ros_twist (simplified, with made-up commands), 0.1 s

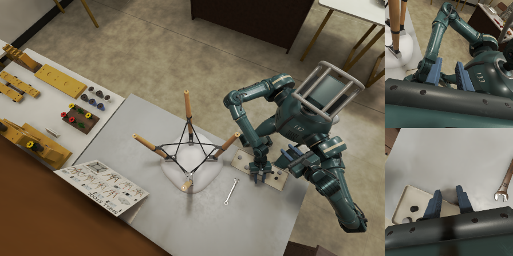R 372 194 787, 17 57 -81, 94 -35 -5, 31. L 296 145 1121, 0 -89 -46, -98 -9 17, 28. Base. Camera 734 251 2003, -12 -39 -91, -91 41 -6

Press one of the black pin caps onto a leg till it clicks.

right_twist: {linear: {x: -0.238, y: 0.042, z: -0.001}, angular: {x: 0.32, y: -0.18, z: 1.00}}
right_gripper: {position: 0.031}
left_twist: {linear: {x: 0.000, y: 0.000, z: 0.000}, angular: {x: 0.00, y: 0.00, z: 0.00}}
left_gripper: {position: 0.028}
cmd_vel: {linear: {x: 0.000, y: 0.000}, angular: {z: 0.00}}
